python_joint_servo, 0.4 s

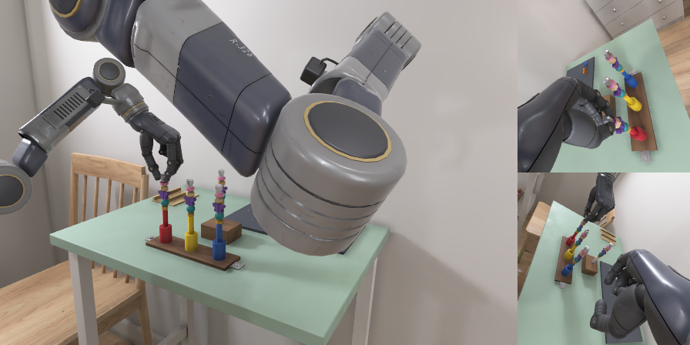R joints 95 61 -76 104 107 -88 -62, 359 -301 242, 6 16 -98, 34 92 17, 14, tips 17 27 106, 17 67 108, 6 44 74, -10 40 66, -21 39 59. L joints -19 14 4 113 31 -101 -43, 380 20 168, 1 -3 -100, -34 94 -3, 3, tips 18 -38 124, 24 -60 126, 5 -52 123, -10 -43 56, -22 -42 51. Torso joints 649. Base. Camera -215 -558 391, 84 47 -26, 49 -87 2
right.servo_j([1.652, 1.067, -1.320, 1.819, 1.861, -1.537, -1.077])
right.gripper.move(0.014)
right.move_thumb(0.017, 0.027, 0.106)
right.move_index(0.017, 0.067, 0.108)
right.move_middle(0.006, 0.044, 0.074)
right.move_ring(-0.010, 0.040, 0.066)
right.move_little(-0.021, 0.039, 0.059)
left.servo_j([-0.327, 0.250, 0.077, 1.971, 0.537, -1.767, -0.747])
left.gripper.move(0.003)
left.move_thumb(0.018, -0.038, 0.124)
left.move_index(0.024, -0.060, 0.126)
left.move_middle(0.005, -0.052, 0.123)
left.move_ring(-0.010, -0.043, 0.056)
left.move_little(-0.022, -0.042, 0.051)
torso.move(0.649)
base.move(0.000, 0.000, 0.000)

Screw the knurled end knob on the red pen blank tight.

right.servo_j([1.656, 1.067, -1.320, 1.823, 1.861, -1.538, -1.076])
right.move_ring(-0.010, 0.040, 0.065)
right.move_little(-0.021, 0.039, 0.060)
left.servo_j([-0.314, 0.302, 0.099, 1.908, 0.624, -1.850, -0.898])
left.gripper.move(0.000)
left.move_thumb(0.013, -0.045, 0.122)
left.move_index(0.022, -0.049, 0.122)
left.move_middle(0.007, -0.056, 0.125)
left.move_ring(-0.010, -0.044, 0.055)
